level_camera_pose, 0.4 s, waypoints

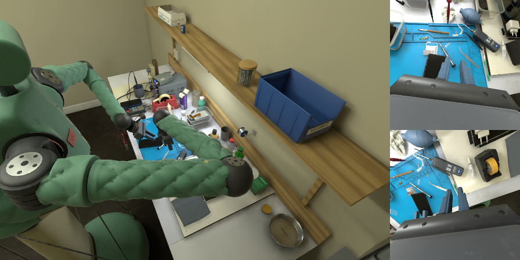R -129 879 778, 11 99 3, 24 1 -97, 14. L -248 942 910, 70 71 11, 15 0 -99, 23. Camera 1043, 0 70 72, 100 -1 0
R468720444511599503524501403014 L438736477570571511515500401023

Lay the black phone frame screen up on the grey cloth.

R468720445511599503525501403014 L435737480570571511516500401040
